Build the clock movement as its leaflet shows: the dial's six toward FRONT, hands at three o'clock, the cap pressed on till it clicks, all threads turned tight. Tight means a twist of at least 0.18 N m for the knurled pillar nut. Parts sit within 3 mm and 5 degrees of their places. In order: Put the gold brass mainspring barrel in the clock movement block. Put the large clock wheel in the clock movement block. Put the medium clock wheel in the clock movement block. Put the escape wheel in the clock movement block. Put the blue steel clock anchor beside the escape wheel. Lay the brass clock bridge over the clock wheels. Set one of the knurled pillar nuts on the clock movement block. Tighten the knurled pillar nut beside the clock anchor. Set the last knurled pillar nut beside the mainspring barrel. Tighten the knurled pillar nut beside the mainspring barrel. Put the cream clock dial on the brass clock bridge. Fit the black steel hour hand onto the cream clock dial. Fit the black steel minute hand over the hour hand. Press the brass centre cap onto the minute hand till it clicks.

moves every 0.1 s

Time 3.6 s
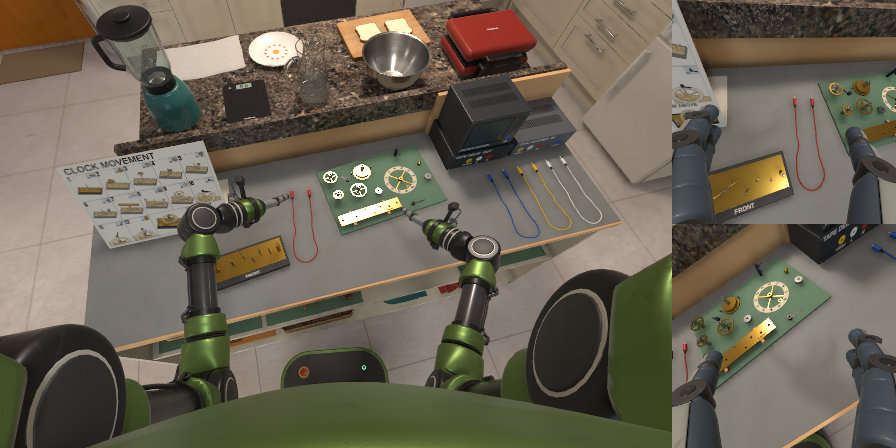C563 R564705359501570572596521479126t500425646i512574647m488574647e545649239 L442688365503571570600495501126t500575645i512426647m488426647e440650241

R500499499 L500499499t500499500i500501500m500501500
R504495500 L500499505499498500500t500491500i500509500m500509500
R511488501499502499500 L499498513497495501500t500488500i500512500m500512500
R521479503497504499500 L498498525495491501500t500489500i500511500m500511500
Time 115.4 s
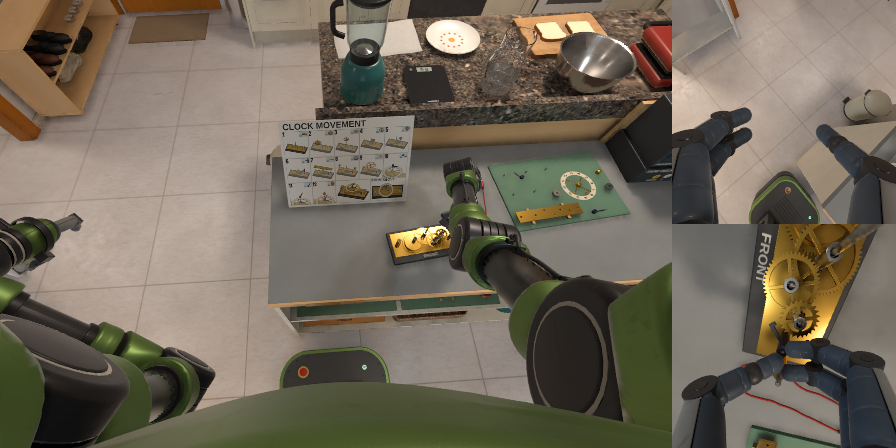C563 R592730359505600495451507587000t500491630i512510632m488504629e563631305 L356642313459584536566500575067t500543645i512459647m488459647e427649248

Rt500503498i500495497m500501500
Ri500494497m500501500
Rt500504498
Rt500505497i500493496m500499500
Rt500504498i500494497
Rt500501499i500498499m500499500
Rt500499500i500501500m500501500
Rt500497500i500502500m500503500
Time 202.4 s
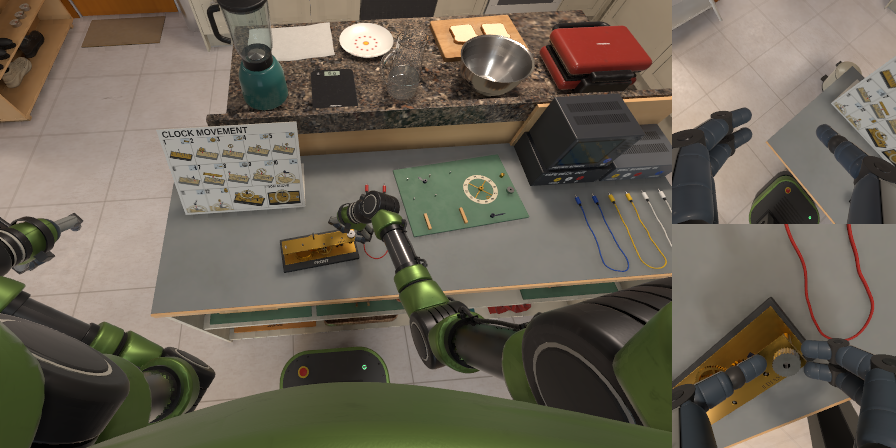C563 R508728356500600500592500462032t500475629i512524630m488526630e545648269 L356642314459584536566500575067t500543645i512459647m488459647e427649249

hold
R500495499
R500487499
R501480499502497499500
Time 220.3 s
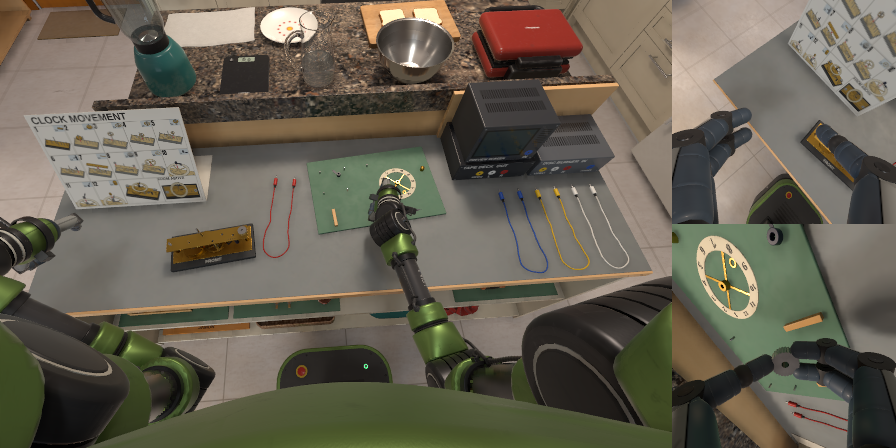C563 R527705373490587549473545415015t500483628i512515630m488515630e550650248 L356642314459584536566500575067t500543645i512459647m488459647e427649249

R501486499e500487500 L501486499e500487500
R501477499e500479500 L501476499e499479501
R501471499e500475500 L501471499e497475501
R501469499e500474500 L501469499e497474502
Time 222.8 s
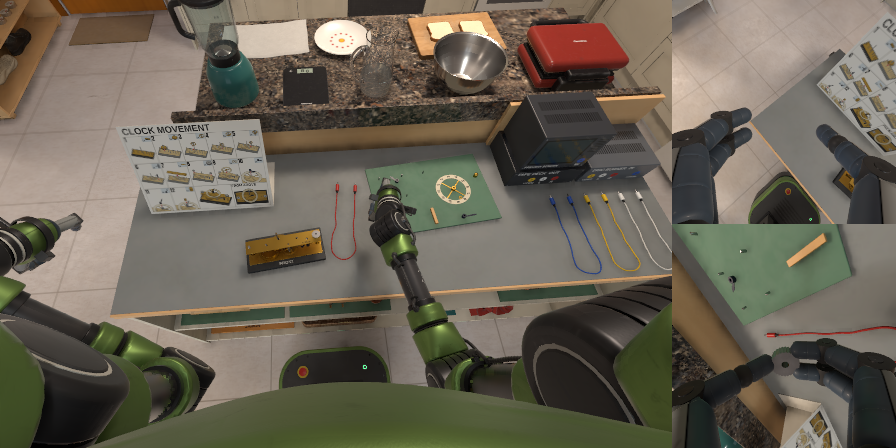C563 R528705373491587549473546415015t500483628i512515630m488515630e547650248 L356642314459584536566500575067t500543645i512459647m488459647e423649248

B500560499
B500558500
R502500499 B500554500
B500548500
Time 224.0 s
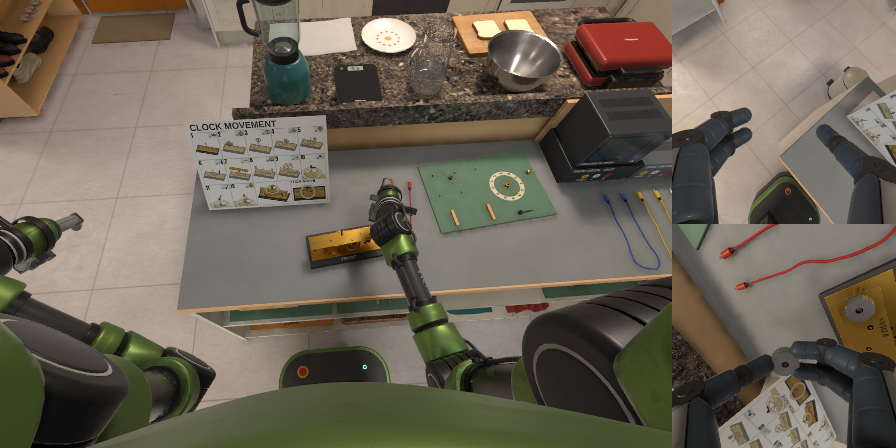C563 R528705373491587549473546415015t500483628i512515630m488515630e551650248 L357642314459584536566500575067t500543645i512459647m488459647e428649249

R493499494499497499500
R483498488497494498500
R472497480494491496500
R464496474492488495500
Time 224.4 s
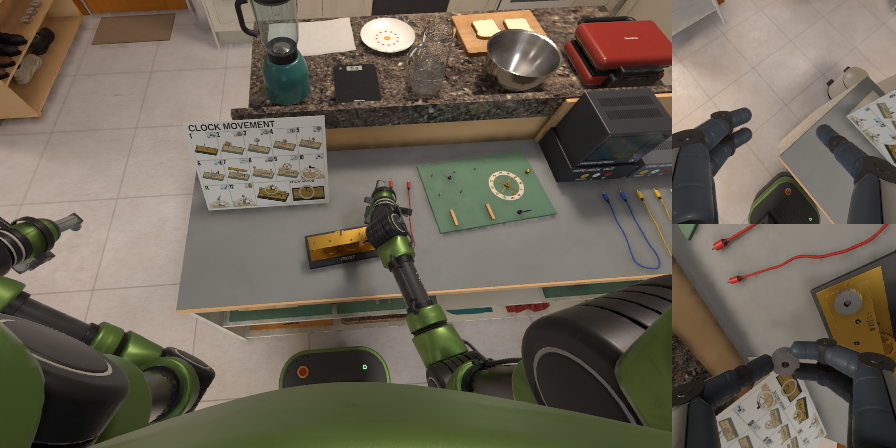C563 R523705369490588546479543412015t500483628i512515630m488515630e551650247 L356642314459584536566500575067t500543645i512459647m488459647e427649249

R456495468490485494500
R450496465489483494500
R446500463487481493500
R443506465486480492500
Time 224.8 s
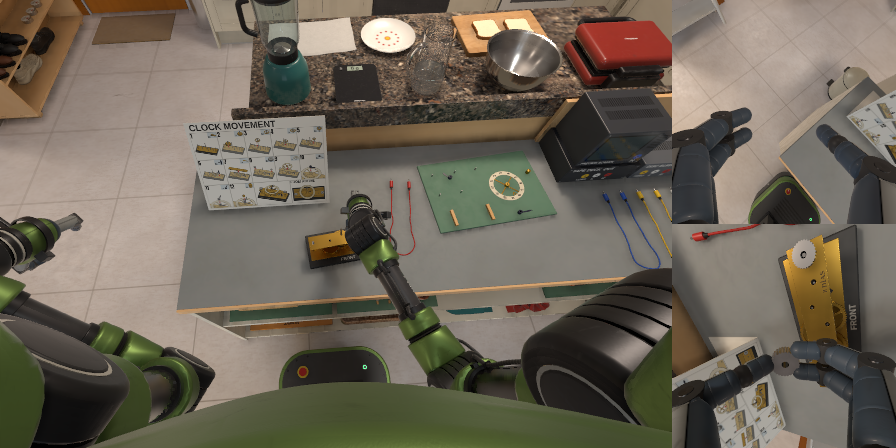C563 R508704359490593534497534406015t500483628i512515630m488515630e552650247 L356642314459584536566500575067t500543645i512459647m488459647e427649249

R442516472485480492500
R445526479484480492500
R453530486484482493500
R463529491486484494500
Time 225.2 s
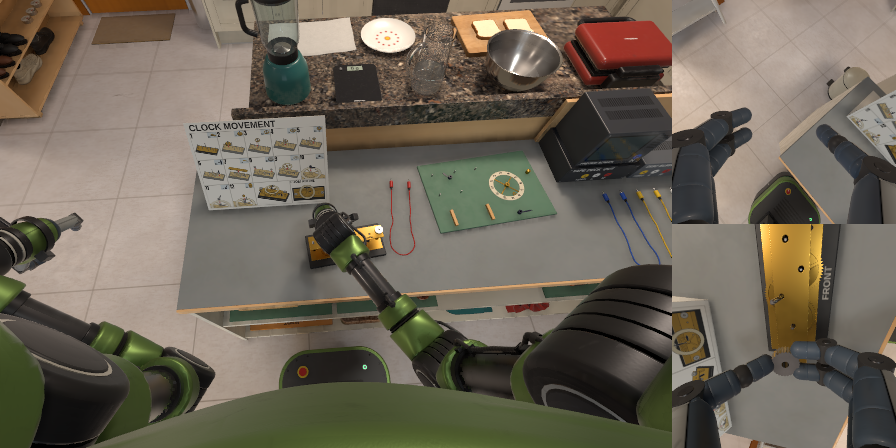C563 R486712349495599512526513404015t500483628i512515630m488514630e545650257 L356642314459584536566500575067t500543645i512459647m488459647e427649249

R476523495489487495500
R486516497492490496500
R495508499495494498500
R499503499
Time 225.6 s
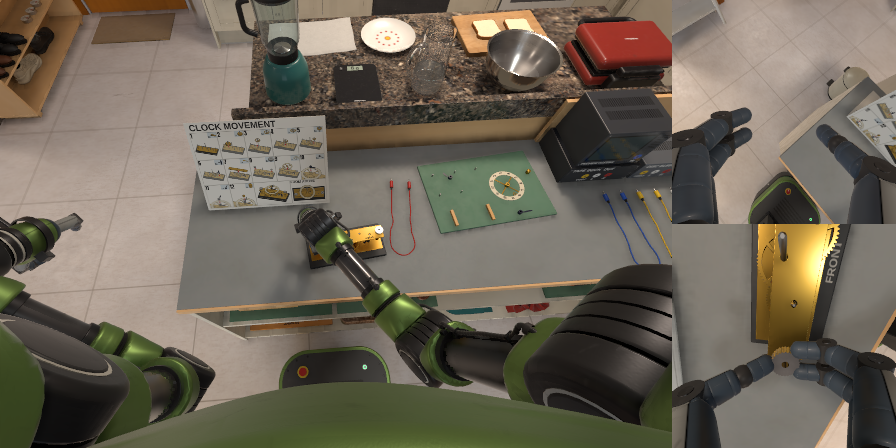C563 R480719347500600501538501407015t500483628i512515630m488514630e539648264 L357642314459584536566500575067t500543645i512459647m488459647e427649249

hold
hold
hold
R500500499
hold
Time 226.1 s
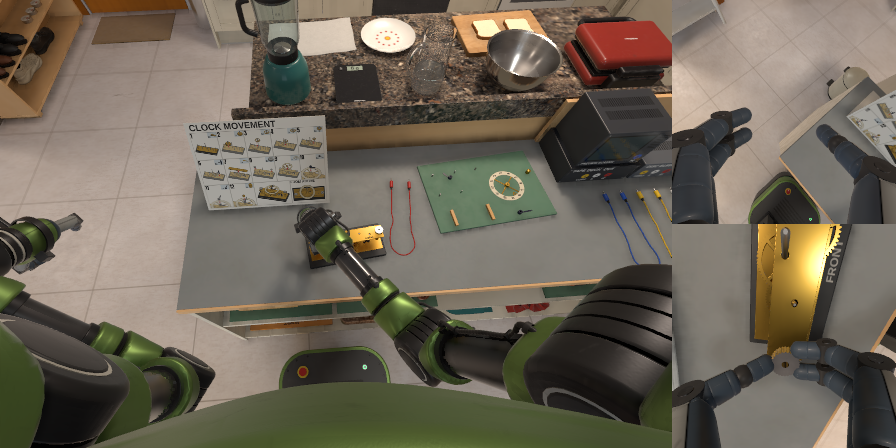C563 R479720348500600500539500408015t500483628i512515630m488514630e539648264 L356642314459584536566500575067t500543645i512459647m488459647e427649249

R500500498
hold
R501503499
R501505499
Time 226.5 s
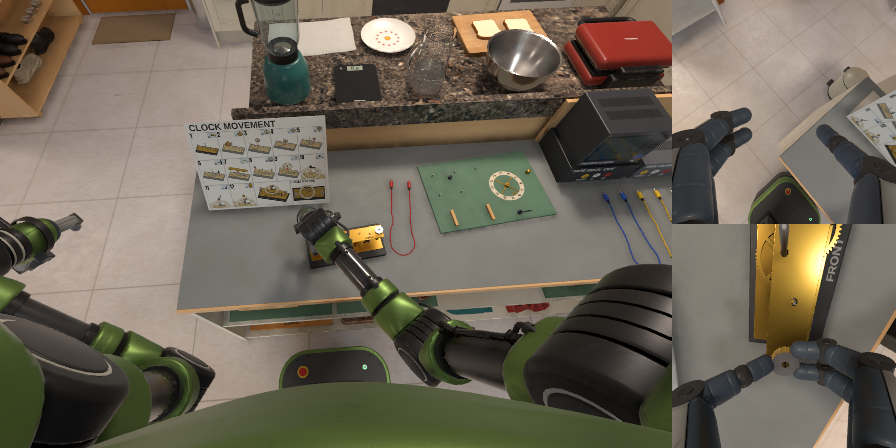C563 R479720347500600500539500408015t500483628i512515630m488514630e539648264 L356642314459584536566500575067t500543645i512459647m488459647e427649249

R501506499
R501504500
R501503499
hold
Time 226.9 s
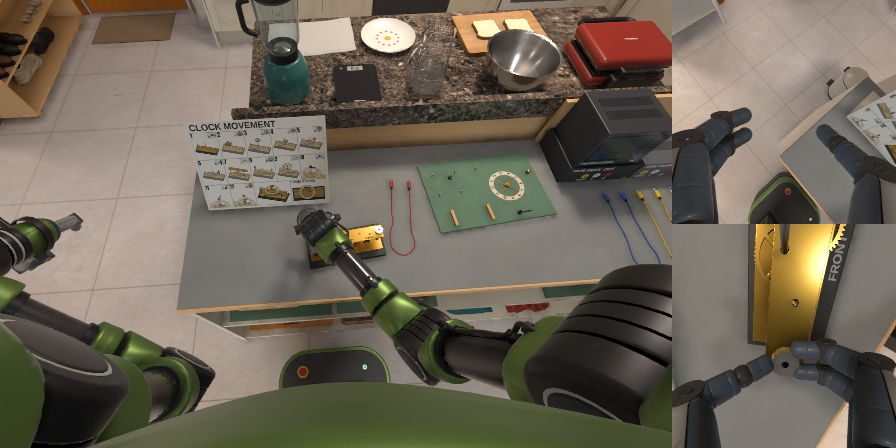C563 R479722347500600500539500408015t500483628i512514630m488514630e538648265 L356642314459584536566500575067t500543645i512459647m488459647e427649249

Rt500503499i500498499m500496497
hold
hold
Ri500498500m500496498
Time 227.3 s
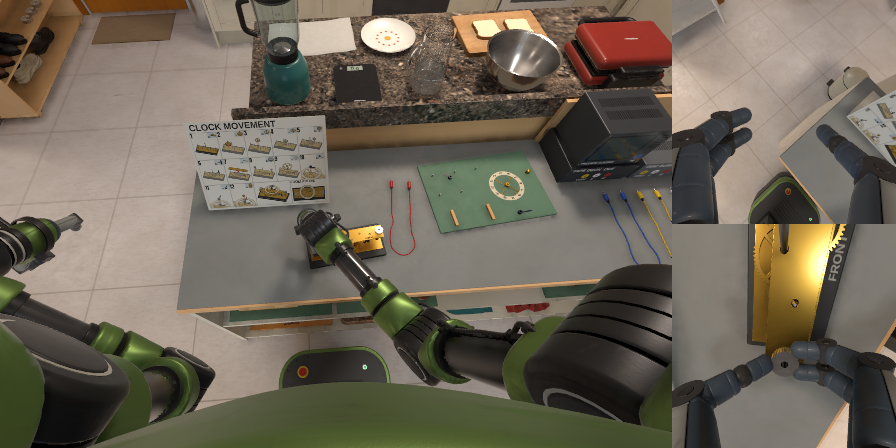C563 R479722347500600500539500408015t500482629i512514630m488514629e538648264 L356642314459584536566500575067t500543645i512459647m488459647e427649249

R501500499500503500500t500505498i500497499
R501500499500518500500t500508496i500495498m500494497
R502500499500536500500t500509496m500493497
R502500499500550500500i500495498
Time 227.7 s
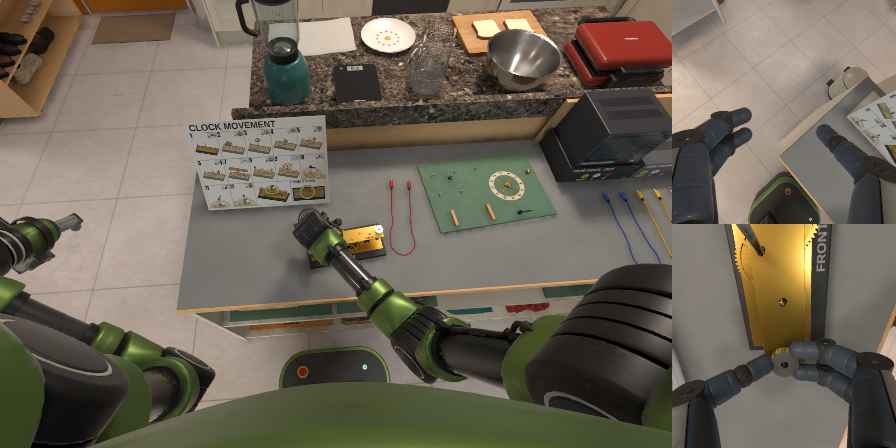C563 R479723347500600499513499401014t500483629i512514630m488514629e537648265 L356642314459584536566500575067t500543645i512459647m488459647e427649249

R502500499501558500500t500510495i500494497m500492496
R502500498501562500500t500511494i500493497m500491496
R502500498501564500500t500512493i500493496m500490494
R502499498500564500500
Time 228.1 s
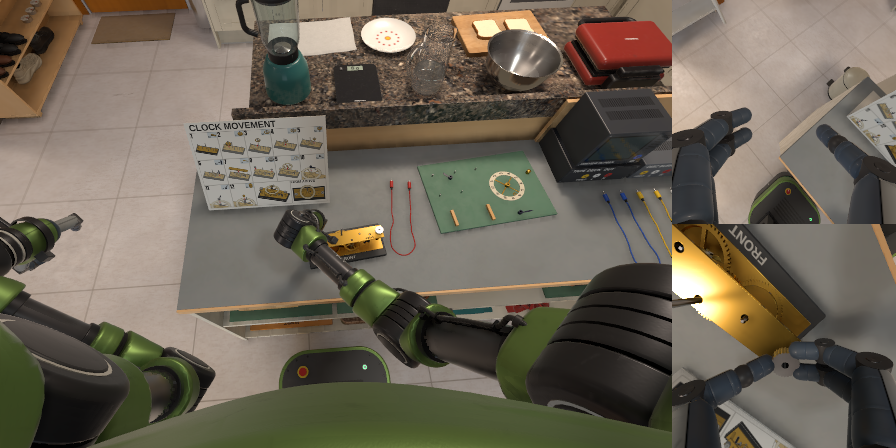C563 R480723347499600500441499419013t500483628i512513629m488514629e529645271 L357642314459584536566500575067t500543645i512459647m488459647e428649249

R501499498500564500500
R501499498500564499500i500493497m500490495
R501499498499564499500
R501499498499564500500
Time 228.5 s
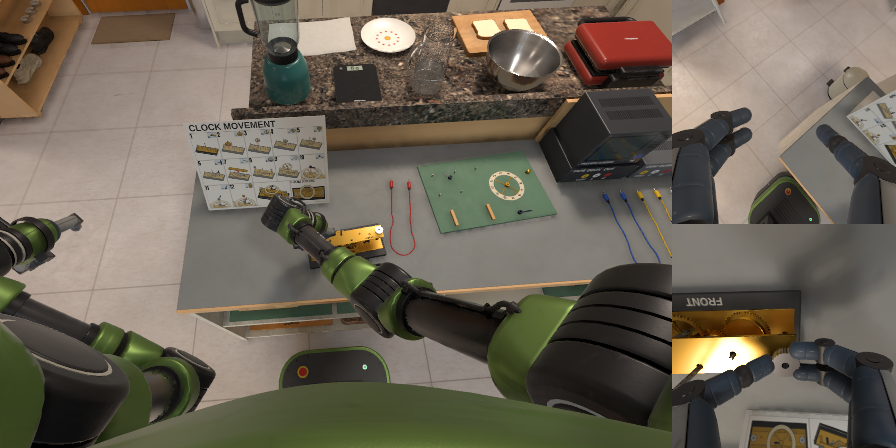C563 R479723347499600500401499485013t500483628i512513629m488514629e519638283 L357642313459584536566500575067t500543645i512459647m488459647e427649249

R501499498499564500500
R501499498499564499500
R500499499499564499500
R500499499499564500500
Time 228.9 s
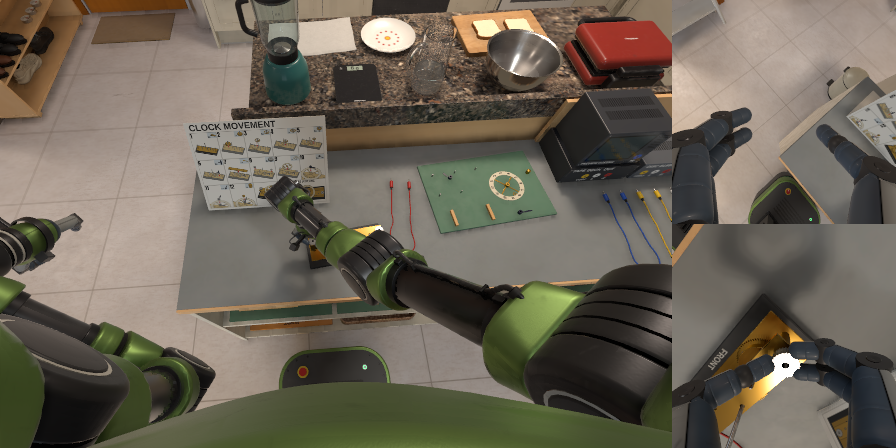C563 R479723347500600500414500551013t500483628i512513629m488514629e513630295 L357642313459584536566500575067t500543645i512459647m488459647e427649248

R500499499500564500500
R500499499500564500500
R500499500500564500500
R501499500500564501500
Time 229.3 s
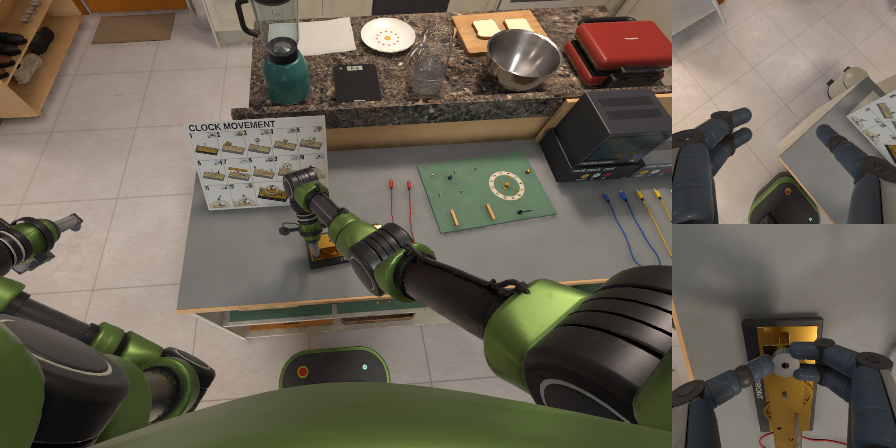C563 R479723347501600501486499599013t500483628i512513629m488514629e517629298 L356642313459584536566500575067t500543645i512459647m488459647e427649249

R501499500500564501500
R501499500500564501500
R501499500499564501500
R501499500500564501500
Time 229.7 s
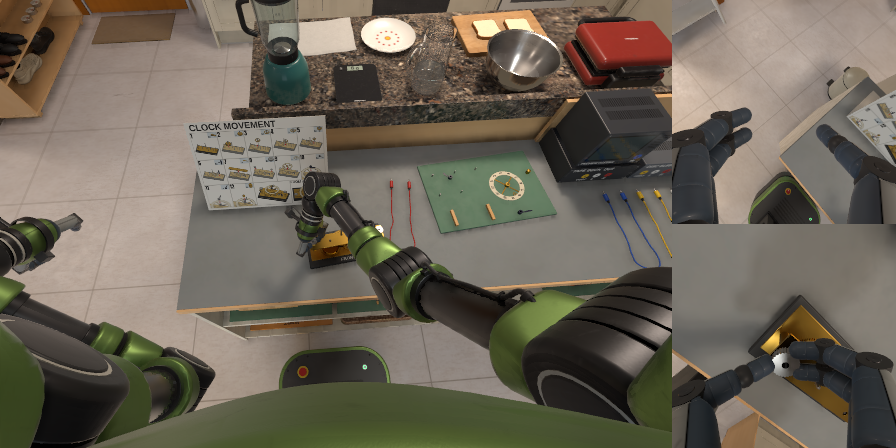C563 R479723347501600500560500580013t500483628i512513629m488514629e527637291 L356642314459584536566500575067t500543645i512459647m488459647e427649249

R501499500500564501500
R502499500500564501500
R502500500500564501500
R502500500501564500500
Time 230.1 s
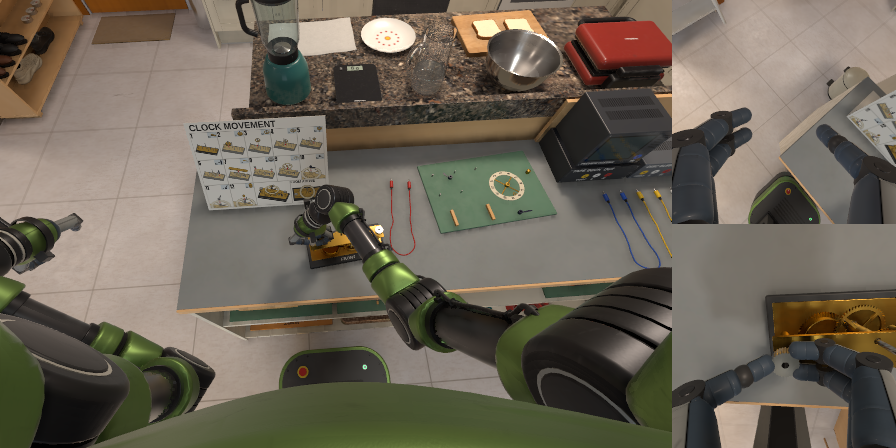C563 R479723347501600499597500523013t500483628i512513629m488514629e535644278 L356642314459584536566500575067t500543645i512459647m488459647e427649249

R502499500501564500500
R502499500501550501500
R502499500501529502500
hold
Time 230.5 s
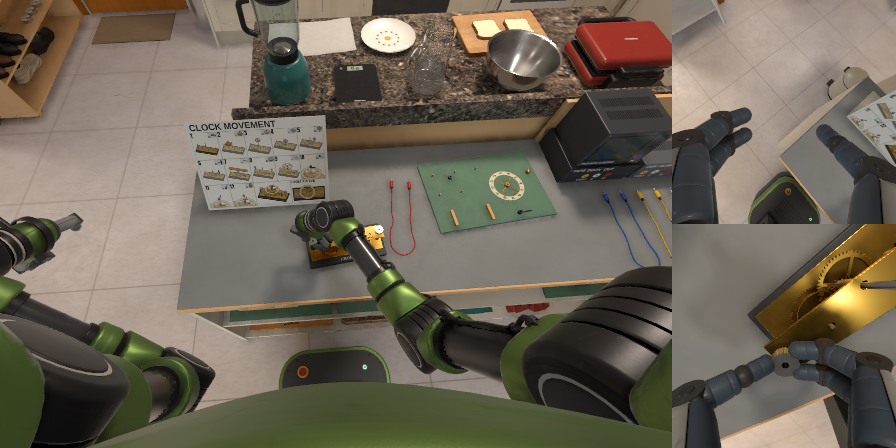C563 R479723347500600499592500462013t500483628i512513629m488514629e539647269 L357642314459584536566500575067t500543645i512459647m488459647e427649249

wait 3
Rt500505497i500497499m500495498
Rt500499500i500500501m500499500
Rt500498500i500502500m500501500
Rt500498500i500503500m500503500
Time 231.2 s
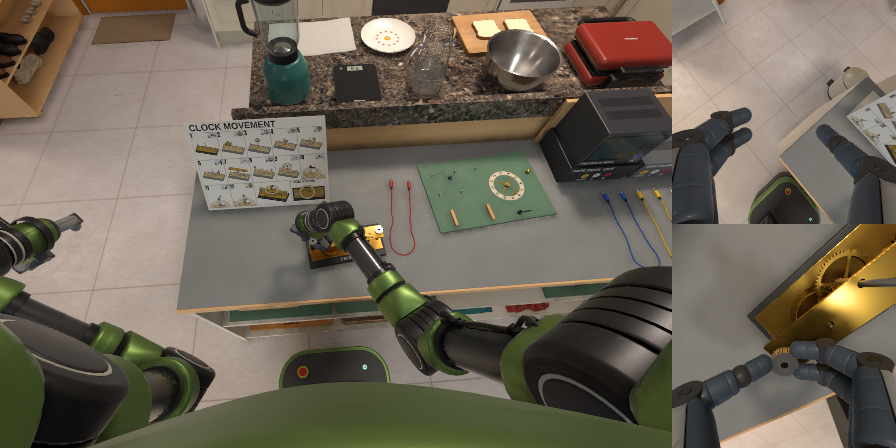C563 R479723347499600500591501459017t500481629i512514630m488515630e539648268 L356642314459584536566500575067t500543645i512459647m488459647e427649249

Rt500497500i500504500m500504500
R501500500501500500500t500496500i500507500m500506500
Rt500495500i500506500m500507500
Rt500498500m500504500
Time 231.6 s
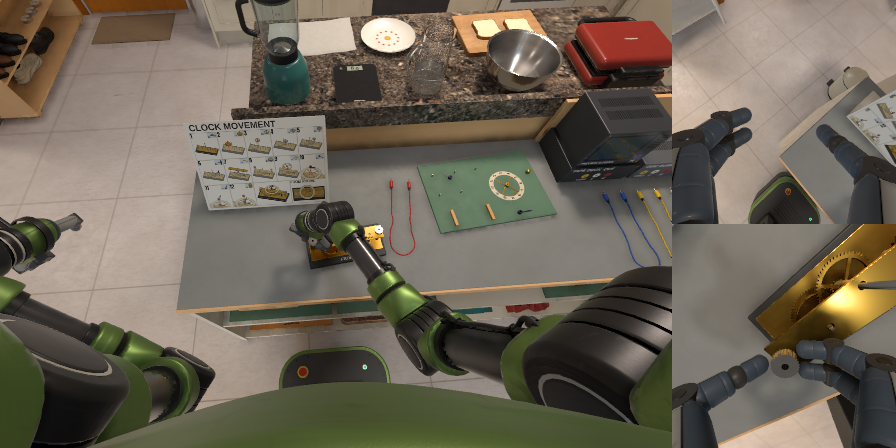C563 R479723348499600500591501459028t500476629i512520630m488522630e539648268 L356642314459584536566500575067t500543645i512459647m488459647e427649249

Rt500500501i500502501
hold
R501500498500487499500
R501500498500466499500m500500501
R500500498500448500500
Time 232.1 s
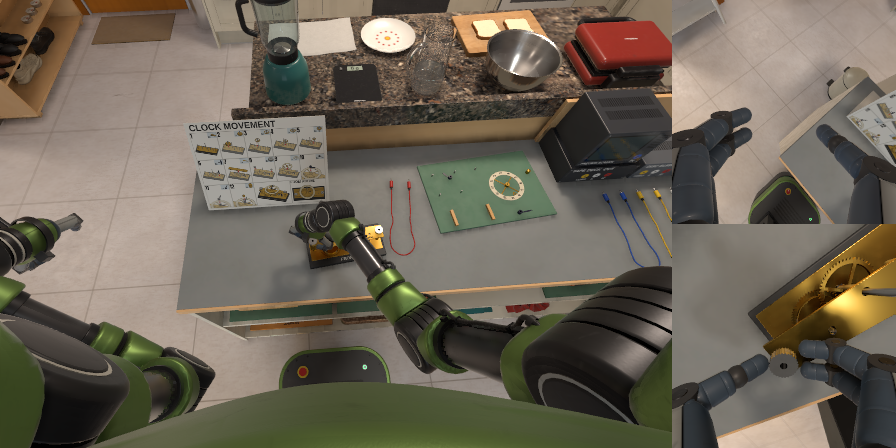C563 R479723347501600500597499474028t500477630i512522631m488522630e538647270 L356642314459584536566500575067t500543645i512459647m488459647e427649249

R499500499499440500500
R499500499499438500500
R499499499499437500500
R500499498499437501500
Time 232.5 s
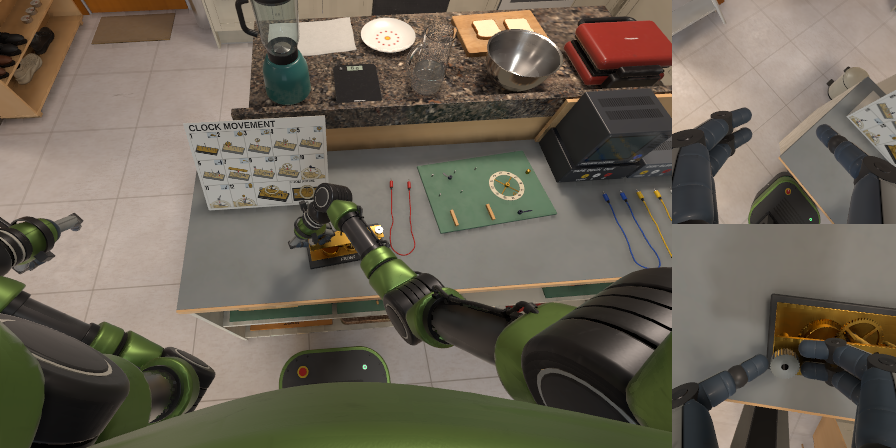C563 R479724347501600501588499547028t500477630i512522631m488523631e533643281 L356642314459584536566500575067t500543645i512459647m488459647e427649249

R501498498499436500500
R502498498499436500500
R502498498499437499500
R502499498499437499500
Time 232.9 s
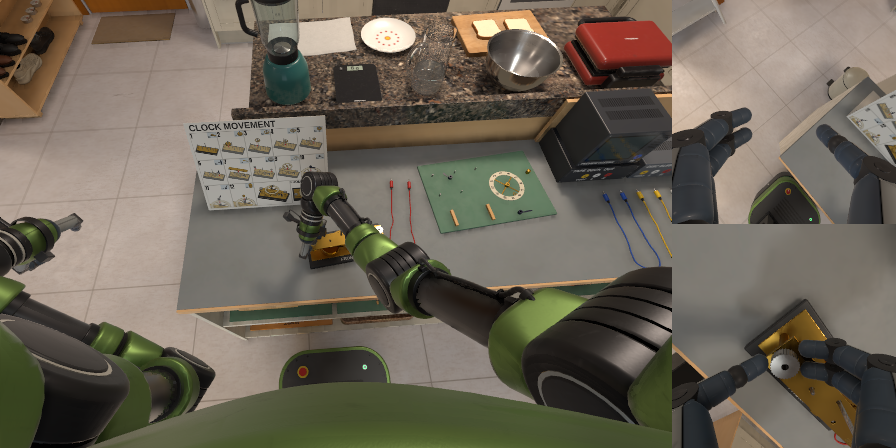C563 R479724347499600501538499592028t500477630i512522631m488523631e525635294 L356642313459584536566500575067t500543645i512459647m488459647e427649249

R502499498500437499500
R502499498500437499500t500499500
R502499498500437499500
R502498499500437499500
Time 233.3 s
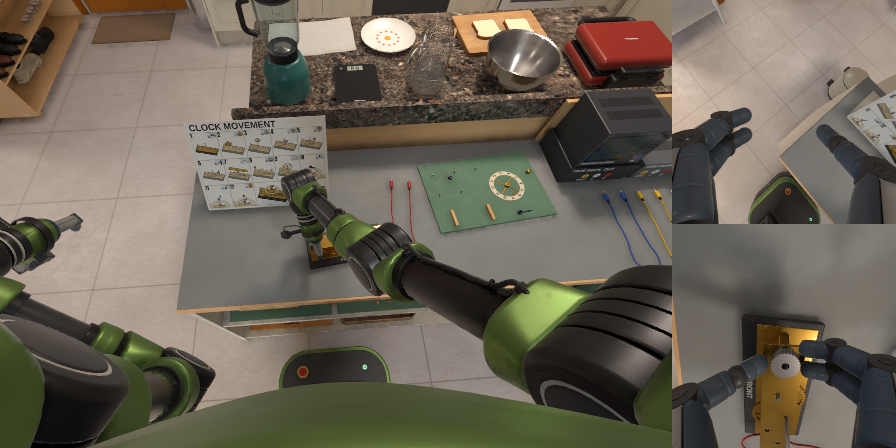C563 R479724347499600501463499593029t500477630i512522631m488522631e516629298 L357642313459584536566500575067t500543645i512459647m488459647e427649248

R501498500500437499500
R501499500500437499500t500502499
R501499502501437499500
R501498505502436500500t500506498
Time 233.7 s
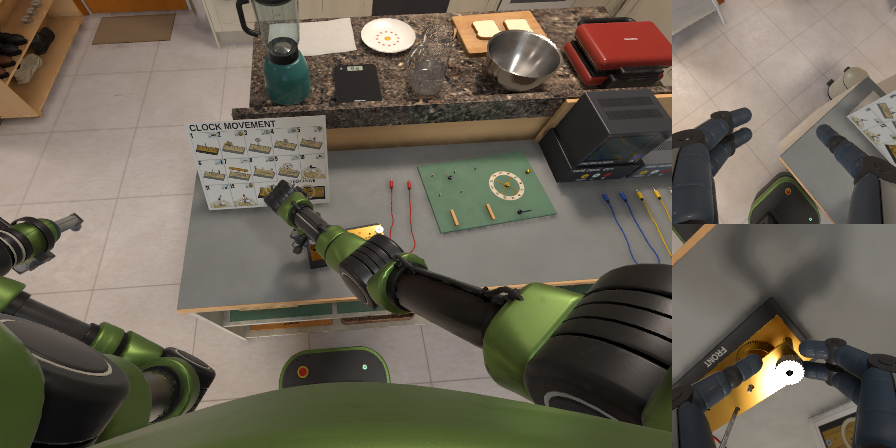C563 R480724346500600498405500532035t500471631i512522631m488523631e514632293 L357642314459584536566500575067t500543645i512459647m488459647e428649250

R501498509502436501500t500505497i500499499m500498499
R500498510502435501500t500506497i500497499m500496498
R498497511502435501500t500503499i500501500m500499500
R496496511502435501500t500502500i500501500
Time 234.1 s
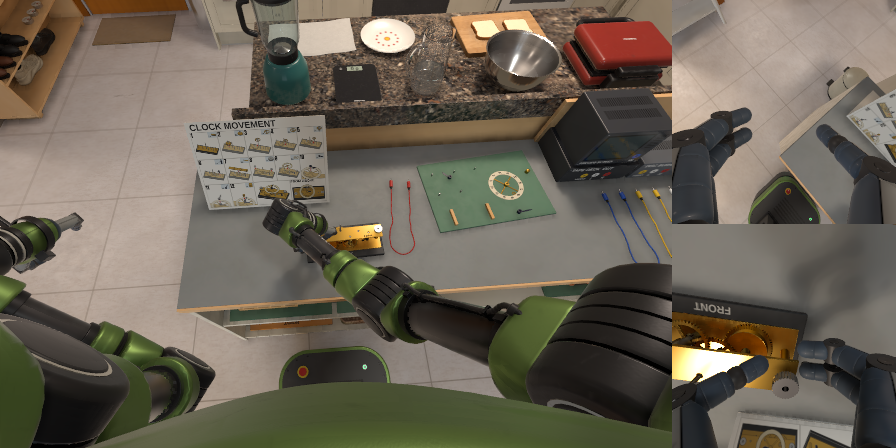C563 R480724347500600499406499465027t500477628i512521630m488521630e520640282 L357642314459584536566500575067t500543645i512459647m488459647e427649250

R500501503501436500500t500500501
R500499500501436500500t500500501m500501500
R501498497501436501500
R500498497501437502500
